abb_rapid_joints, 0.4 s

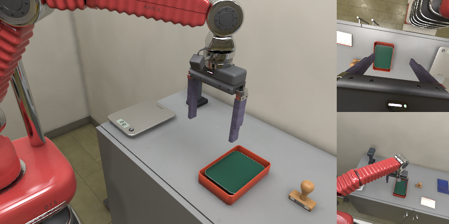R joints -48 29 71 -1 79 -42, 444 470 187, 1 -1 -100, -100 -1 -1, 128. Camera 812 1 591, -64 56 -53, 66 76 0
MoveAbsJ [-48.2,29.5,71.3,-0.5,79.3,-42.2], vmax, fine, tool0;
g_MoveTo 127.5;

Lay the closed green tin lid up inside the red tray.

Stop;
